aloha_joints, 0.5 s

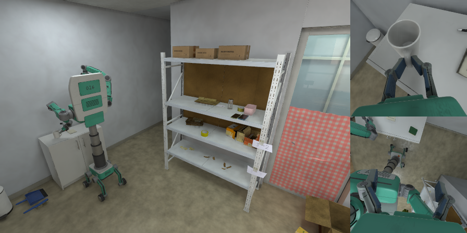R joints 168 24 56 76 -27 -115 44, 335 -222 797, 0 0 -100, 0 -100 0, 116. L joints 103 -1 25 105 -125 -67 163, 516 230 111, 57 46 -68, 63 -78 0, 15. Torso joints 464. Base. Camera -2137 990 1269, 55 -74 -39, -81 -59 -1
[1.791, -0.014, 0.436, 1.838, -2.183, -1.172, 2.847, 0.13, 2.926, 0.426, 0.982, 1.321, -0.464, -2.014, 0.774, 1.00, 0.464, 0.000, 0.000, 0.000]

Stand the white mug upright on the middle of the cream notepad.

[1.814, -0.030, 0.454, 1.839, -2.151, -1.181, 2.829, 0.00, 2.926, 0.427, 0.982, 1.322, -0.464, -2.014, 0.774, 1.00, 0.464, 0.000, 0.000, 0.000]
